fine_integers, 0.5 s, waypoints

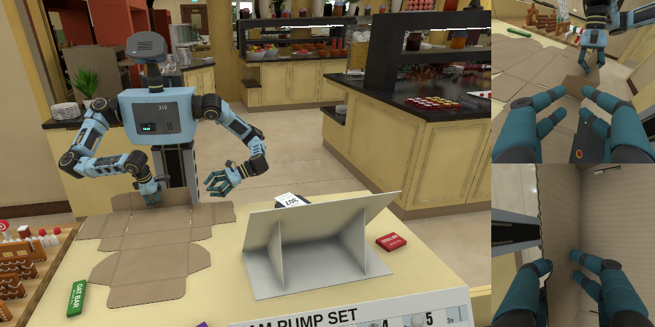R 334 8 834, -29 13 -95, 95 12 -27, 0, tips 18 -11 130, 19 3 129, -19 6 130, -19 -8 129. L 343 229 889, 21 -91 -36, -91 -31 27, 20, tips 19 19 129, 19 -17 129, -19 -17 129, -19 17 129. Base. Camera 1369 352 1491, -90 2 -44, 4 100 -3
33404,807,83435,-19018,-21025,1465,0,1824,-1116,12959,1857,276,12862,-1857,611,12955,-1857,-833,12934,34297,22906,88927,17901,-10422,9736,2002,1862,1896,12933,1857,-1726,12895,-1857,-1733,12884,-1857,1653,12886,0,0,0

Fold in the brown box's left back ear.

33093,833,82564,-19390,-21641,327,0,1831,738,12000,1857,-2022,11364,-1857,-2575,10569,-1857,1971,11226,41907,25468,89025,19416,-6826,6590,2764,1862,2181,13123,1857,-2213,13080,-1857,-2229,13068,-1857,2164,13092,15,-10,-5
